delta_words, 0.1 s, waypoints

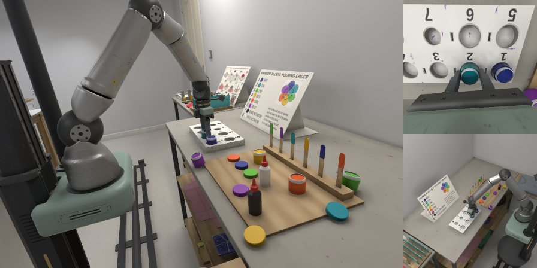R -16 333 963, 0 100 0, 35 0 -94, 43. Base. Camera 383, -4 33 94, 99 11 0

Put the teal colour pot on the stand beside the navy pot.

R down 6 tipaway 0 close 13 B500500500
